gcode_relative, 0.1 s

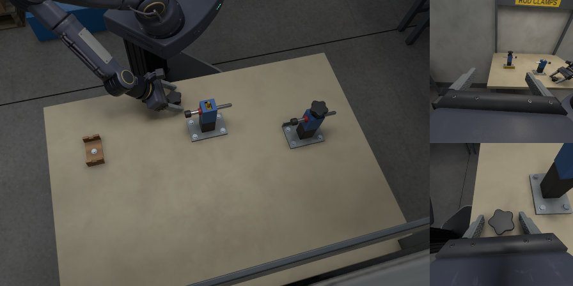R 255 -362 22, 47 53 -71, 75 -67 0, 76. L 338 230 326, 69 -71 -16, -72 -69 -4, 110. Base. Camera 647 -891 1074, -17 39 -90, 87 50 5

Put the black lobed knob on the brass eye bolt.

T1 G91 G1 X0.0 Y0.0 Z0.0 A0.0 B0.0 C0.0 S39.0
